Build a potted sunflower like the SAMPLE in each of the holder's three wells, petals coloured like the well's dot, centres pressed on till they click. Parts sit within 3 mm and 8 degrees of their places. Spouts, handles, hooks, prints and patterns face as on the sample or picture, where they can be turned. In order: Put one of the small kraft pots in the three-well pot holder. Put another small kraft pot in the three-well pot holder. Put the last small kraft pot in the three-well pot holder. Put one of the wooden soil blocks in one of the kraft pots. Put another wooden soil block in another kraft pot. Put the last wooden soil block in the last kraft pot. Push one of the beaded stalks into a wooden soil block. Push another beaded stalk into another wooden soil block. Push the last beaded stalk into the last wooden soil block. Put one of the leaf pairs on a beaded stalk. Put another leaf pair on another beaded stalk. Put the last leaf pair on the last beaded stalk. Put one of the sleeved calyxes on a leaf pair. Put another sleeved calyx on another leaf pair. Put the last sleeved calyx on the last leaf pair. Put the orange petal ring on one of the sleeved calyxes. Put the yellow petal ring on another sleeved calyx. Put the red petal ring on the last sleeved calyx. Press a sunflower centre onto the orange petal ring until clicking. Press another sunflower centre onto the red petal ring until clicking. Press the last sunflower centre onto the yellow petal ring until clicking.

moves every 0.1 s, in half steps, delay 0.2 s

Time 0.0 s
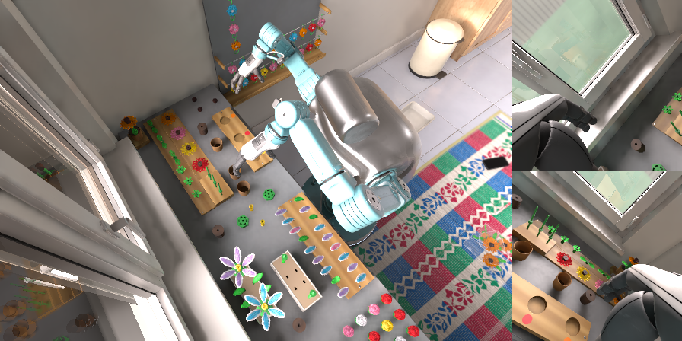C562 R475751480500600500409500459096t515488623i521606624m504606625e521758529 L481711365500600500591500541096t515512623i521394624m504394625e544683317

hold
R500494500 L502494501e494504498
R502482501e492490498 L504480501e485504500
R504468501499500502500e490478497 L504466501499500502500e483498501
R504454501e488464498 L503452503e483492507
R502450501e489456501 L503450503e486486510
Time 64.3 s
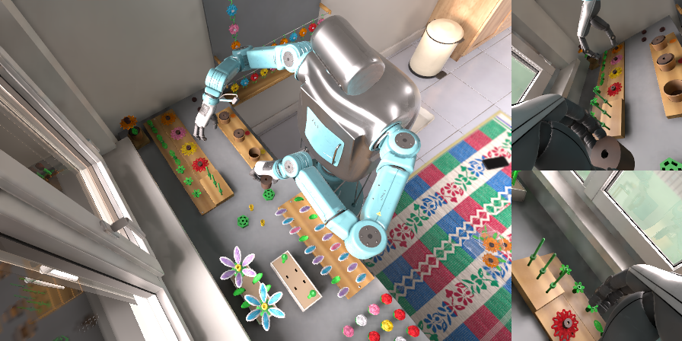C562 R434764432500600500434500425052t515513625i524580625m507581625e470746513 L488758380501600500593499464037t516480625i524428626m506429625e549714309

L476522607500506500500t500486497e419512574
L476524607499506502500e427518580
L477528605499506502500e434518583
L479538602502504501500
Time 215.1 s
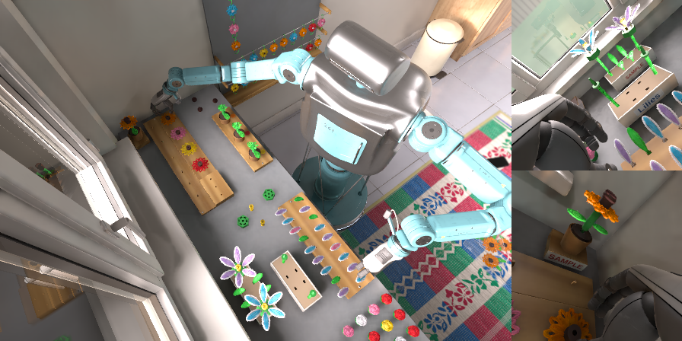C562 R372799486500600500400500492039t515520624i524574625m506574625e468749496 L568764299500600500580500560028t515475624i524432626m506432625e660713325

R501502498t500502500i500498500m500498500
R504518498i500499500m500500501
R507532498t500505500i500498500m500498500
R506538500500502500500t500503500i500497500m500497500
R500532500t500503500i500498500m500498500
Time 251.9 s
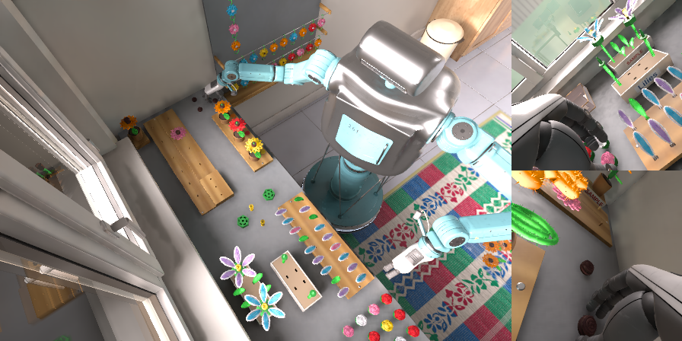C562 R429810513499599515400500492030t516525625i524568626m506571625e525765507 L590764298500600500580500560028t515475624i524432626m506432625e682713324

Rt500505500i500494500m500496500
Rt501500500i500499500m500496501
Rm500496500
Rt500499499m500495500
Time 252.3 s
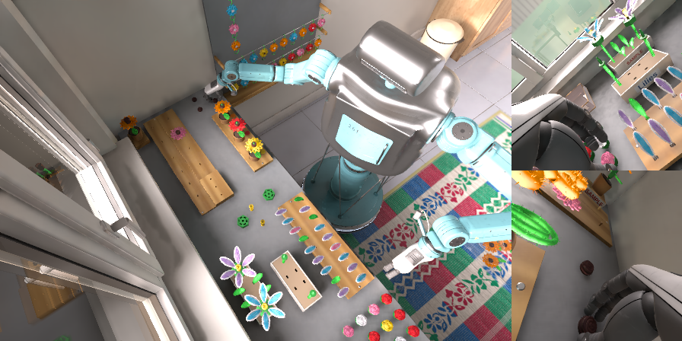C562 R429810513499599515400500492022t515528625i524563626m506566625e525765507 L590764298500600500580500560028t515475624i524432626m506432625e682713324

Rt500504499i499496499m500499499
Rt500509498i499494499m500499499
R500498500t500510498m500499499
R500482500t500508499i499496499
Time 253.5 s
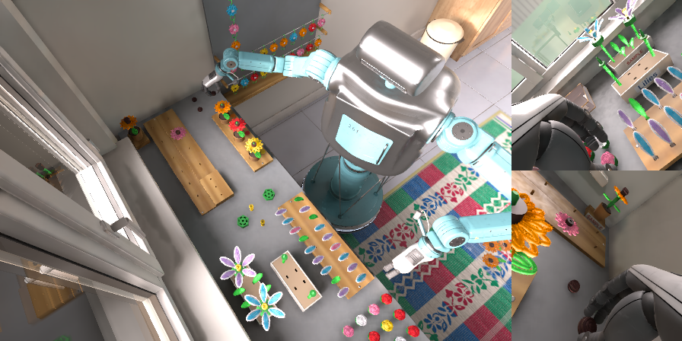C562 R429792511495599514404499471020t515528625i524562626m506564625e524757514 L590764298500600500580500560028t515475624i524432626m506432625e682713324

R507468480498474499500
R506474484500478500500
R505476481500480500500
R505476481500480500500
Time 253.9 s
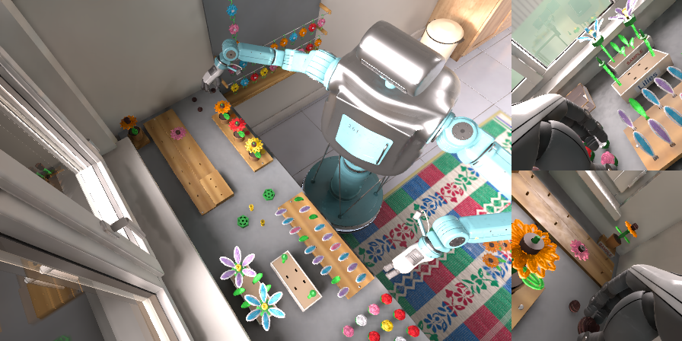C562 R431784506492599513413499450020t515528625i524562626m506564625e523753517 L590764298500600500580500560028t515475624i524432626m506432625e682713324

R505478481500478500500
R508480481500478500500
R508478478500478500500
R510470469498472499500
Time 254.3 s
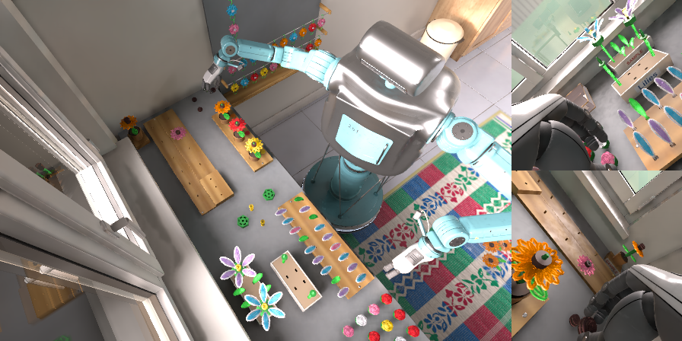C562 R432779502490599512422499437020t515528625i524562626m506564625e522751518 L590764298500600500580500560028t515475624i524432626m506432625e682713324

R513464459498464499500
R516462453500462500500
R515466450500466500500
R517474449500470500500
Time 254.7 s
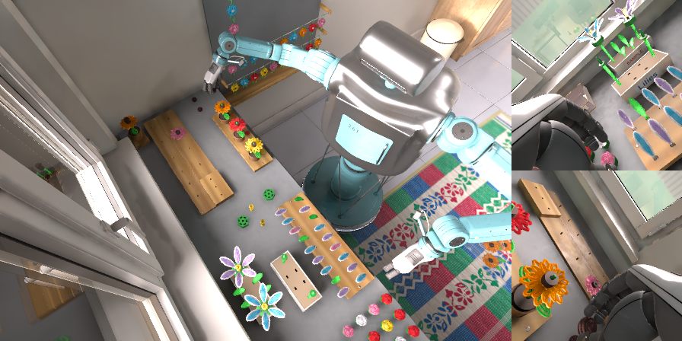C562 R435772494488599509438499421020t515528625i524562626m506564625e518748519 L590764298500600500580500560028t515475624i524432626m506432625e682713324

R517484449500476500500
R512504461500486500500
R506520477
R503522490
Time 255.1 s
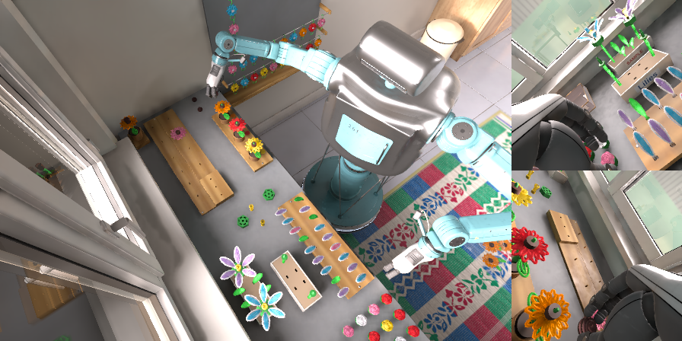C562 R438767484486599507455500411020t515528625i524562626m506564625e516747519 L590764298500600500580500560028t515475624i524432626m506432625e682713324

R501512496
hold
hold
hold
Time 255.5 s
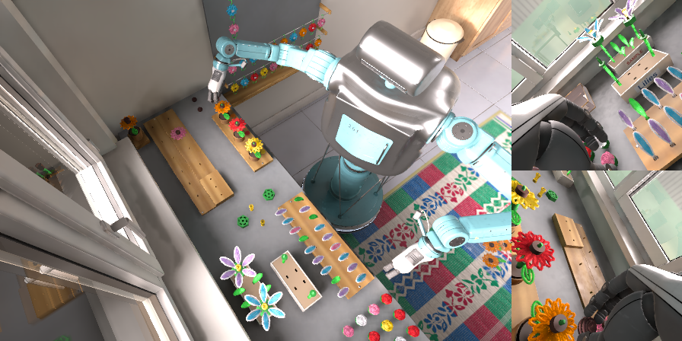C562 R439771481486599506456499410020t515528625i524562626m506564625e517748518 L590764298500600500580500560028t515475624i524432626m506432625e682713324

R511504496
R522506492
R523508491501498498500
R518510494
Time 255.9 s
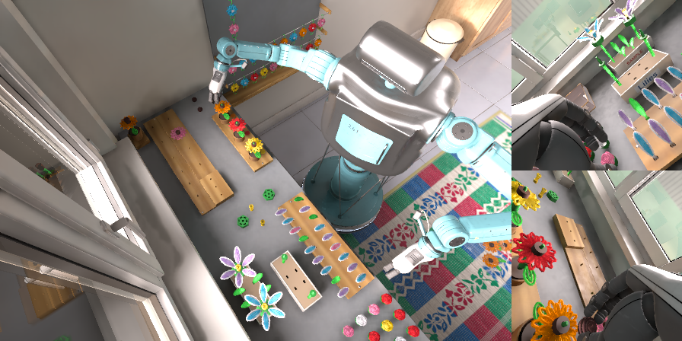C562 R441772481486599506456499410020t515528625i524562626m506564625e519749519 L590764298500600500580500560028t515475624i524432626m506432625e682713324

R511512496t502507499m500498500
R504512498
R501512498
R500512500
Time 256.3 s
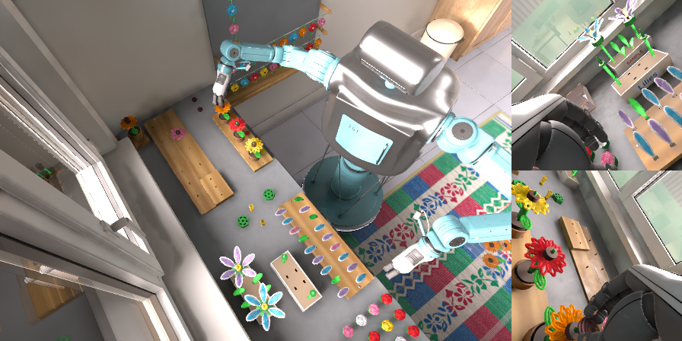C562 R443774480486599507457500410020t515528625i524562626m506564626e521750519 L590764298500600500580500560028t515475624i524432626m506432625e682713324

R500512500
R500512500
hold
hold
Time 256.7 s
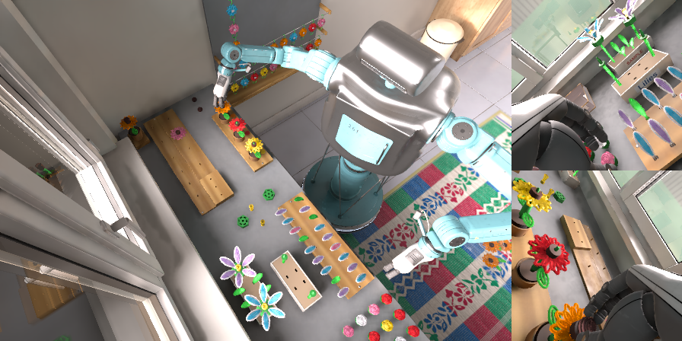C562 R443776480486599507457500410020t515528625i524562626m506564626e522751518 L590764298500600500580500560028t515475624i524432626m506432625e682713324

hold
Rt500503499i500498499m500499499
Rt499500500i500499500m500499500
Rt500499500i500501500m500501500
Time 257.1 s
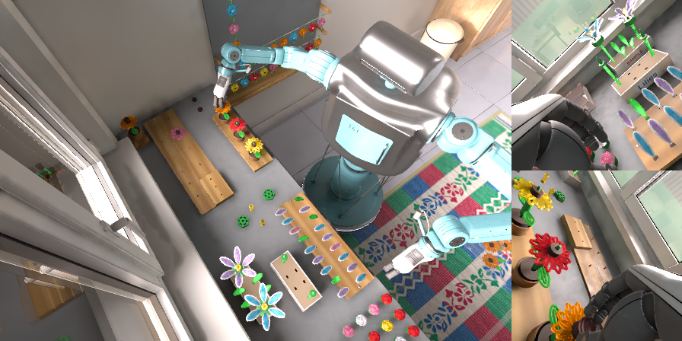C562 R443777480486599507457500410020t515528625i524562626m506564626e522751518 L590764298500600500580500560028t515475624i524432626m506432625e682713324

Rt500499500i500502500m500502500
Rt501498500i500503500m500503500
Rt501497500i500503500m500503500
Rt500494500i500508500m500506500
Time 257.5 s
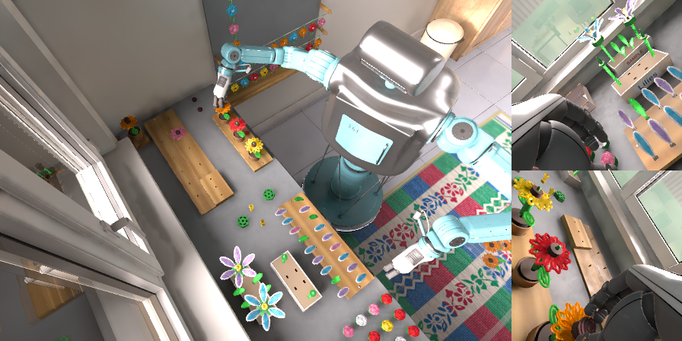C562 R443777480486599507457500410024t515526625i524565626m506566626e522751518 L590764298500600500580500560028t515475624i524432626m506432625e682713324

Rt500496500i500506500
Rt500499499
hold
hold
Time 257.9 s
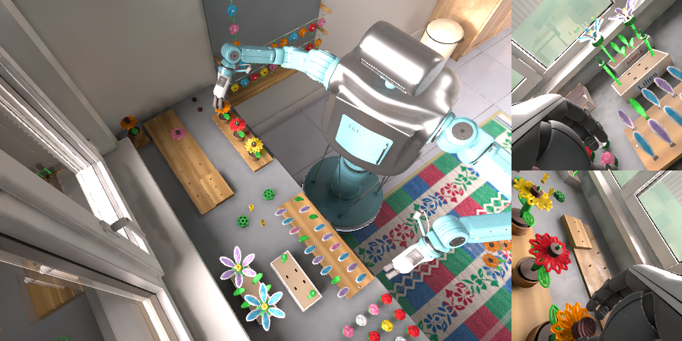C562 R443777480486599507457500410034t516522624i524571626m506572626e522751518 L590764298500600500580500560028t515475624i524432626m506432625e682713324

hold
R500498500i500500499
R500496500
R500492500
R500486500
R499484502498500496500
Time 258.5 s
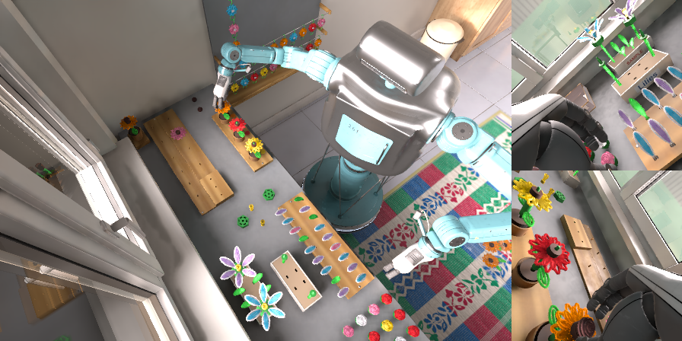C562 R443776480486599507457500410034t516522624i524571625m506572626e521751518 L590764298500600500580500560028t515475624i524432626m506432625e682713324

R498488506493500489500
R496494507491500482500
R495494506490500481500
R496496505493500486500
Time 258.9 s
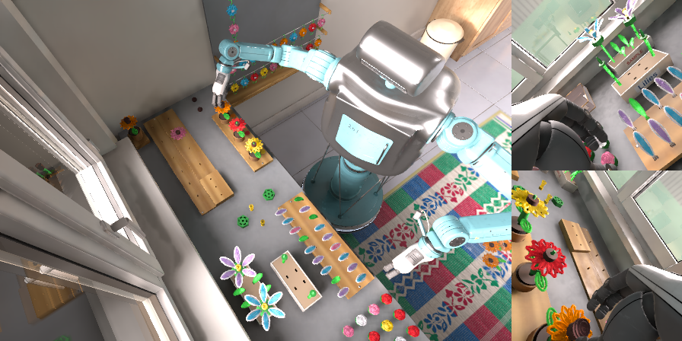C562 R443773480493600503457500410034t516522624i524571625m506572626e518749519 L590764298500600500580500560028t515475624i524432626m506432625e682713324

hold
R502500501500500497500
R500500500
hold
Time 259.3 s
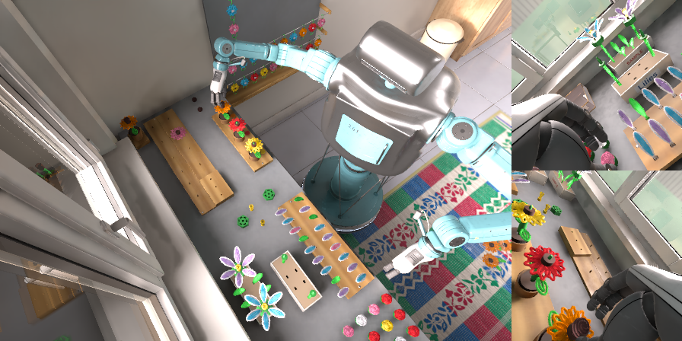C562 R443773481500600500457500410034t516522624i524571625m506572626e516748518 L590764298500600500580500560028t515475624i524432626m506432625e682713324

hold
Rt500504500i500496500m500494499
hold
Rt500504500i500496500m500494499
Rt499503500i500496500m500495500
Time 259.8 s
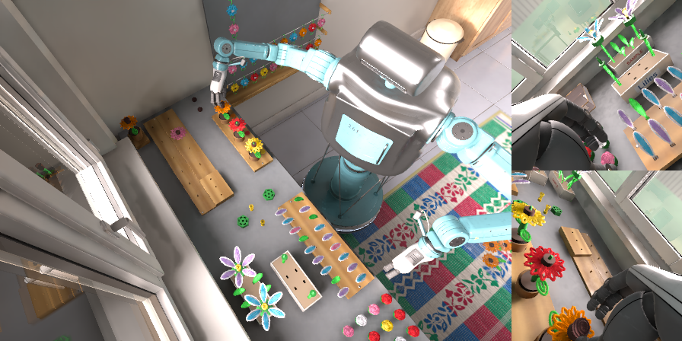C562 R443773481500600500457500410030t516524624i524569625m506569625e516747518 L590764298500600500580500560028t515475624i524432626m506432625e682713324

Rt499503500i500496500
Rt500503500i500496500m500496500
Rt500504500i500496500m500496500
Rt500504500i500496500m500496500
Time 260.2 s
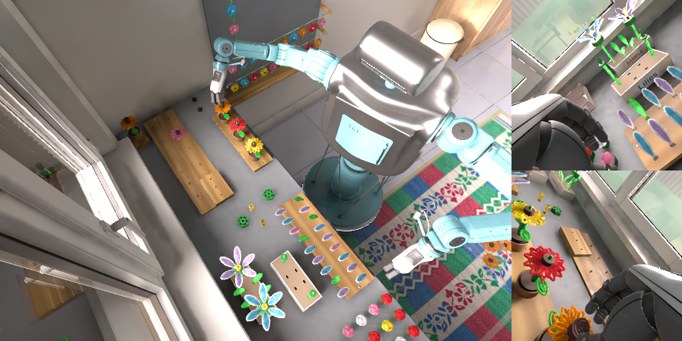C562 R443773481500600500457500410020t515528624i524564625m506563625e516747518 L590764298500600500580500560028t515475624i524432626m506432625e682713324

Rt500504500i500496500m500496500
Rt500504500i500496500m500496500
Rt500504500i500496500m500496500
Rt500504500i500496500m500495500
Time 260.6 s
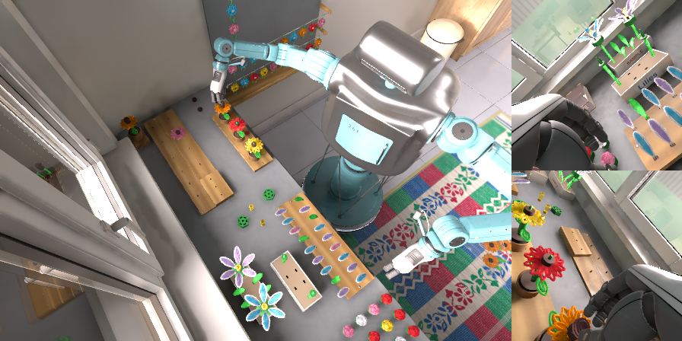C562 R443773481500600500457500410011t515533624i524560625m506558625e516747518 L590764298500600500580500560028t515475624i524432626m506432625e682713324

Rt500504500i500495500m500495500
Rt500504500i500495500m500496500
Rt500504500i500495500
Rt500504500
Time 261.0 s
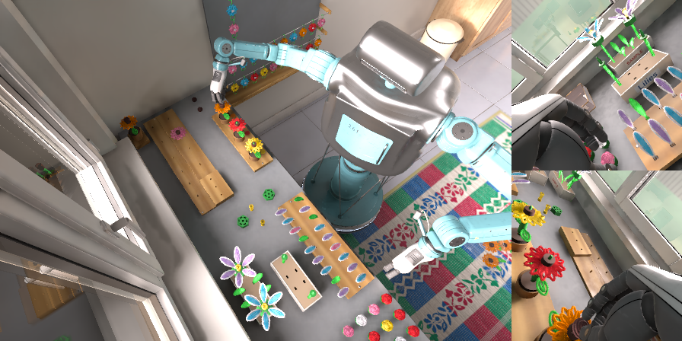C562 R443773481500600500457500410001t515538624i524554625m506552625e516747518 L590764298500600500580500560028t515475624i524432626m506432625e682713324

R500504500t500501500i499499500
R500510503t500505498i499497499m500497499
R500512503t501509497i498495498m500495498
Rt501513495i498493497m499494497
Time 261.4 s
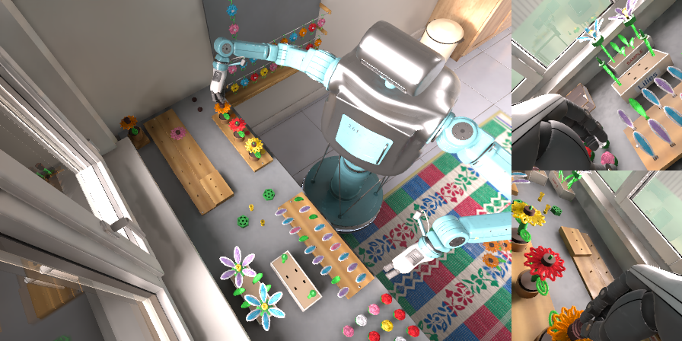C562 R443773481500600500457500410000t515540624i524551626m506551625e516748518 L590764298500600500580500560028t515475624i524432626m506432625e682713324

Rt500505499i499497499m500498499
Rt500502500i500499500
Rt501505498i499497499m500498499
R500506500t501508497m499497498
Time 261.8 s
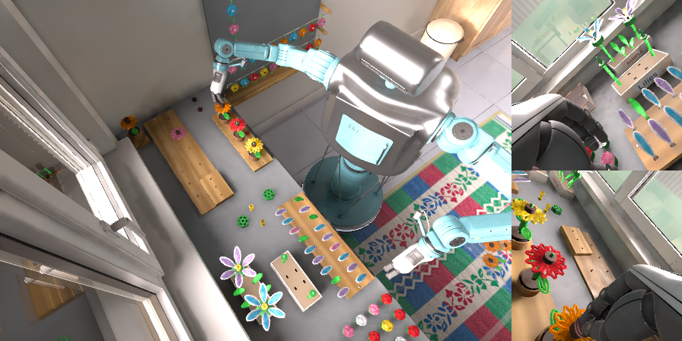C562 R443774481500600500457500410000t515542624i524550625m506549625e516748518 L590764298500600500580500560028t515475624i524432626m506432625e682713324

R500510500t501509497i499496498
R500512503t501509497m500496498
R502516504t501506498i499497499m500497499
R502518504t501507498m500496499
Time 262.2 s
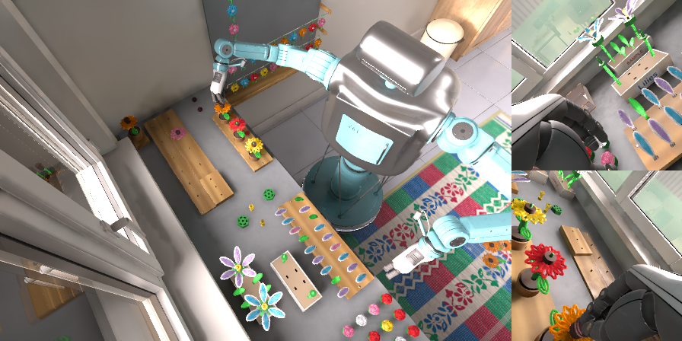C562 R443774481500600499457499410000t515542624i524549625m506549624e516748518 L590764298500600500580500560028t515475624i524432626m506432625e682713324

Rt501508497i499496499
Rt501510497m500498499
Rt501511496m500496498
Rt501512496i499496498
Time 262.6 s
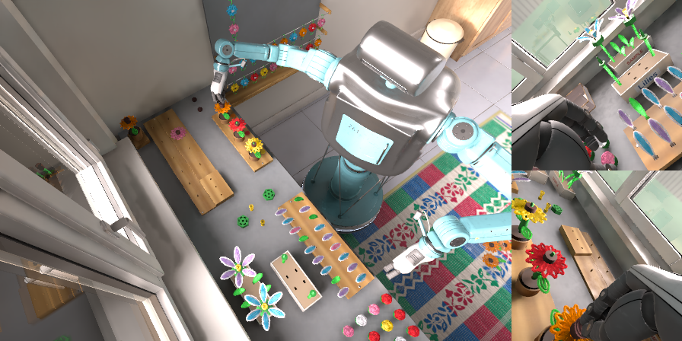C562 R443775481499600499457499410000t515541624i523548625m506548624e516748518 L590764298500600500580500560028t515475624i524432626m506432625e682713324

R500512503t501513495m499495498
R499504502
R500498500
R500492500i498495498
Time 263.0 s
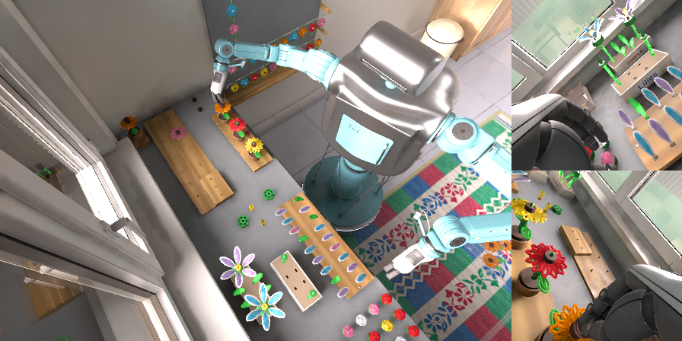C562 R443775481500600499457500410000t515542624i524548625m506548625e516748518 L590764298500600500580500560028t515475624i524432626m506432625e682713324

R500490500i498495498m500496497
hold
Ri498495498
hold
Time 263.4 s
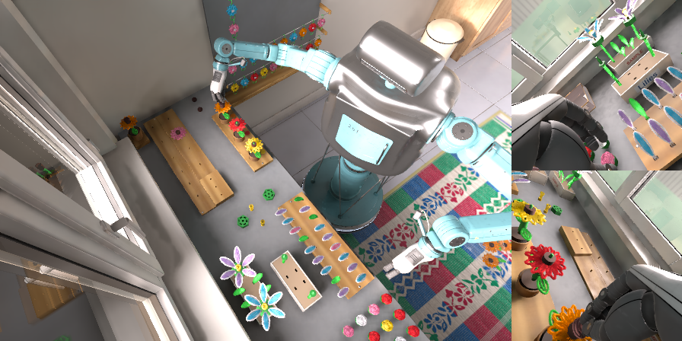C562 R443773481500600500457500410000t515542624i524549625m507548624e516748518 L590764298500600500580500560028t515475624i524432626m506432625e682713324

hold
R500486500t501508497i499498499m499499499
R497472503500502500500t500495500i502509501m501511501
R483464514503508503500t500479501i501521501m500520501
R466468529505516504500t500476501i501524500m501524501
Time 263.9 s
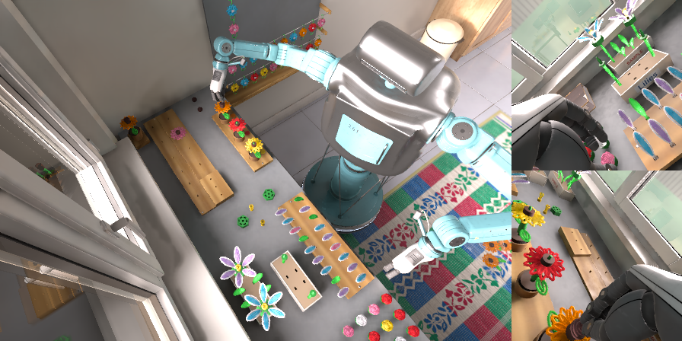C562 R443770481500600500456500410000t516542623i524552625m507551625e515747519 L590764298500600500580500560028t515475624i524432626m506432625e682713324

R450492541506524505500t500480500i499517499m499519500
R441518549506530508500i499510500m499510500
R439534551511532509500i499504500
R442538548511534509500
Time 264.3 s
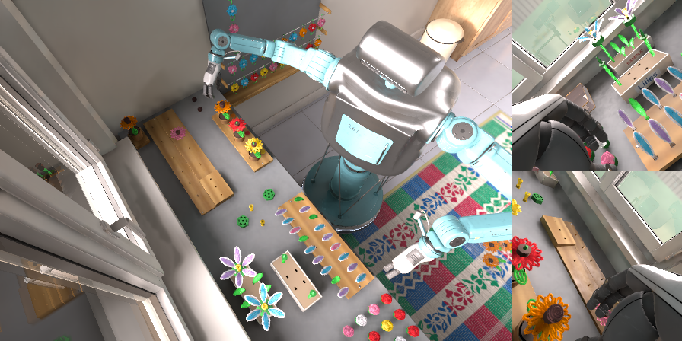C562 R433768490497600504442501418043t515518624i524575625m507576625e511744519 L590764298500600500580500560028t515475624i524432626m506432625e682713324

R454536540509530508500
R464530530506524508500
R471524525506520508500
R470524527508520506500
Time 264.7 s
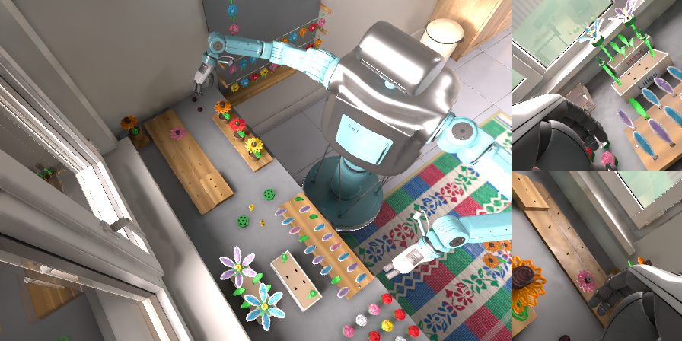C562 R423775498493599511426503433045t515516624i524577625m506577625e510745517 L590764298500600500580500560028t515475624i524432626m506432625e682713324

R459536534508526506500
R448544540509532508500
R444552545511534509500
R447556545509532511500
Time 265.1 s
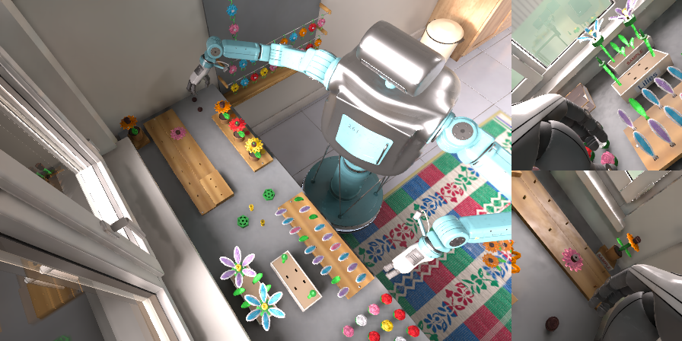C562 R414783506492598518415502448045t515516624i524577625m506577625e507745515 L590764298500600500580500560028t515475624i524432626m506432625e682713324

R453562541506526508500
R458564535506520505500
R471558523505512504500
R485546511
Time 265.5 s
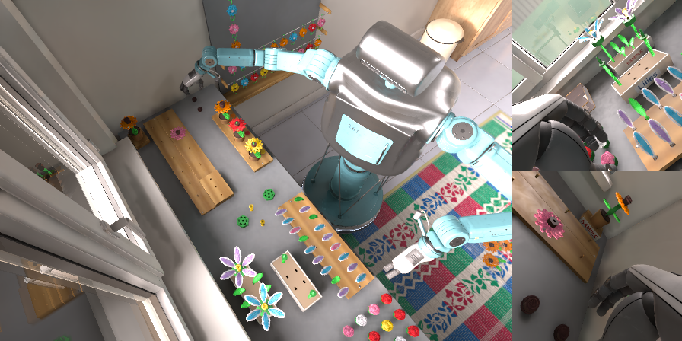C562 R404795515491596525406501466045t515516624i524577625m506577625e501747510 L590764298500600500580500560028t515475624i524432626m506432625e682713324

R496526505
R499510502
hold
hold
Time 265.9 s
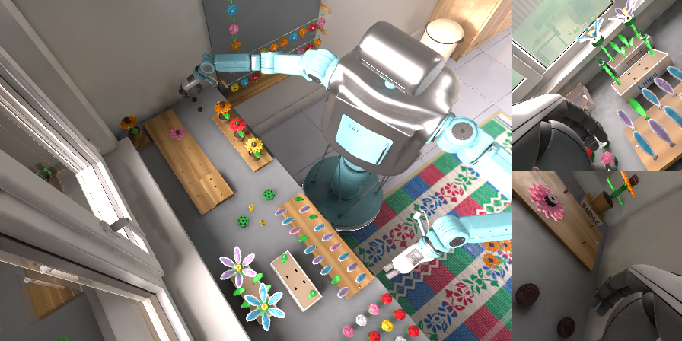C562 R402802516491596526405500467045t515516624i524577625m506577625e499748508 L590764298500600500580500560028t515475624i524432626m506432625e682713324

R501518498
R503534497
R503542497
R501536498
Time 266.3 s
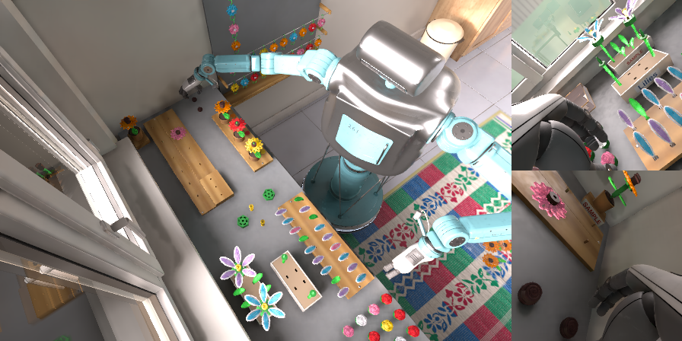C562 R402805516491596526406500467045t515516624i524577625m506577625e499749507 L590764298500600500580500560028t515475624i524432626m506432625e682713324

R501522498
hold
hold
hold
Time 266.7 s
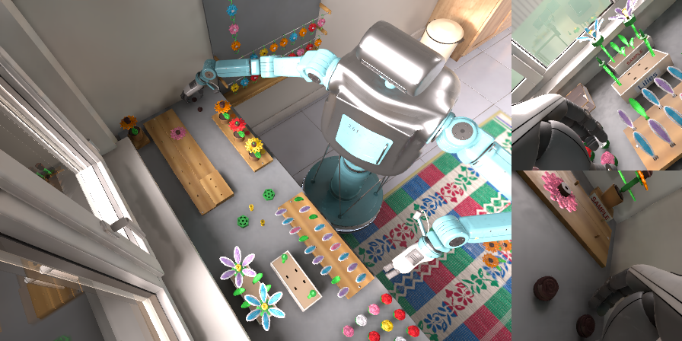C562 R402810516491596526406500467045t515516624i524577625m506577625e498750505 L590764298500600500580500560028t515475624i524432626m506432625e682713324

Rt500505501i500495500m500495500
hold
Rt500505500i500495500m500495500
Rt500505500i500495500m500495500
Rt500505500i500495500m500495500
Rt500504500i500495500m500495500
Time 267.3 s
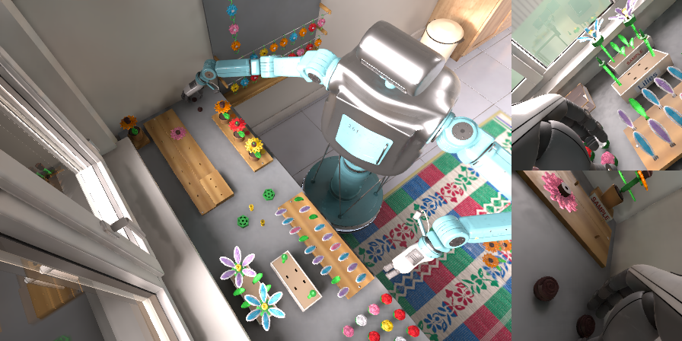C562 R402810516491596526406500467035t516522625i524571625m506572625e498750505 L590764298500600500580500560028t515475624i524432626m506432625e682713324

Rt499505500i500494500m500495500
Rt499505500i500495500m500495500
Rt500505500i500494500m500495500
Rt500500499i500499500m500494500
